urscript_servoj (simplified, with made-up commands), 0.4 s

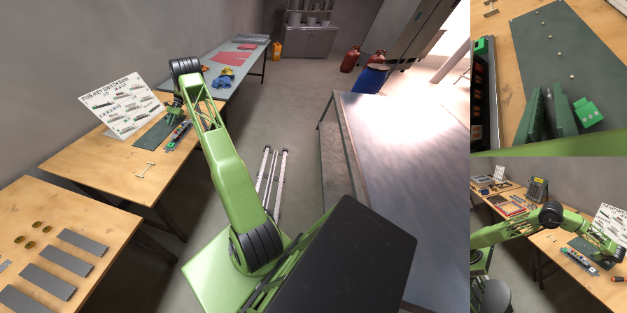R joints 17 62 67 37 88 -142, 970 -128 14, -26 72 -65, 94 34 0, 17. Torso joints 556. Base. Camera -2 141 676, 50 -46 -74, -68 -74 0
servoj([0.3006, 1.0796, 1.1638, 0.6540, 1.5290, -2.4705])
rq_move(214)
set_torso([0.556])
set_base([0.000, 0.000, 0.0000])

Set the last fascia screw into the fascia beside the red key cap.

servoj([0.3009, 1.0804, 1.1640, 0.6551, 1.5286, -2.4710])
rq_move(255)
